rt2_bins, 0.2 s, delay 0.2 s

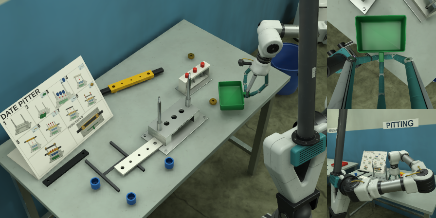R 486 -137 90, 10 11 -99, 46 -89 -5, 12, tips 0 -14 199, 11 6 199, -8 5 198. Base. Camera -508 894 1503, 58 -35 -74, -52 -85 0

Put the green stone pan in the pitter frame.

0 115 162 131 129 127 109 242 128 128 128 128 128 128 128 128 128 128 128 128
